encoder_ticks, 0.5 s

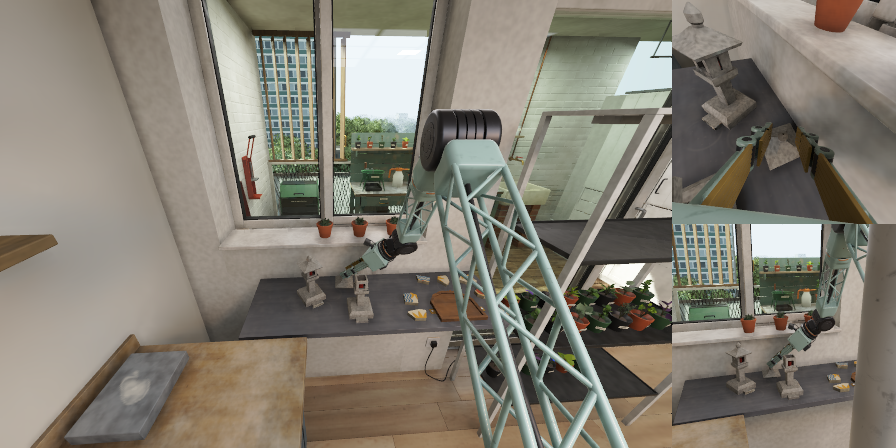R joints 7 49 101 -97 -40 44, 950 112 85, 39 60 -70, 84 -54 0, 48. Torso joints 149. Camera 73 206 751, 90 -4 -43, -4 -100 0
2123,2607,3196,946,1591,2548,48,149

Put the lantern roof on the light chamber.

2115,2626,3195,985,1599,2514,48,149
